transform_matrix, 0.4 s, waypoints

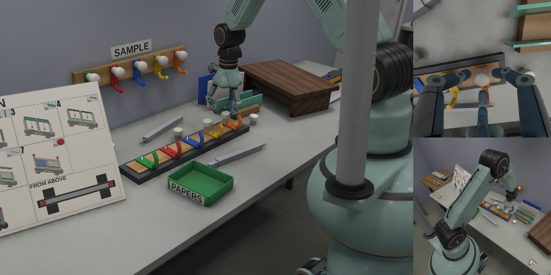R 480 -94 78, -1 0 -100, -65 -76 1, 46, tips 0 -31 146, 28 13 146, -26 17 146. Base. Camera -363 905 662, 60 -65 -47, -72 -69 4
matrix: 0.759 -0.651 -0.010 0.480 -0.651 -0.759 -0.003 -0.094 -0.005 0.009 -1.000 0.078; gripper: 0.046; thumb: 0.000 -0.031 0.146; index: 0.028 0.013 0.146; middle: -0.026 0.017 0.146
base: 0.000 0.000 0.000

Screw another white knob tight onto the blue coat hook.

matrix: 0.730 -0.684 -0.009 0.469 -0.684 -0.730 -0.003 -0.127 -0.004 0.008 -1.000 0.112; gripper: 0.051; thumb: 0.000 -0.033 0.147; index: 0.030 0.015 0.147; middle: -0.029 0.017 0.147
